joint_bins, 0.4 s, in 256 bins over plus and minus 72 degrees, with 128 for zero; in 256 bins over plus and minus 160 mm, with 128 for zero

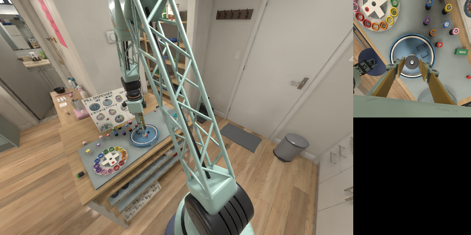R joints 10 33 117 0 31 -62, 684 -115 134, -1 0 -100, 79 -62 0, 54. Torso joints 166. Base. Camera 41 150 746, 55 -54 -64, -70 -71 0

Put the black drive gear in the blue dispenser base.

128 132 129 128 123 128 72 128 128 128 128
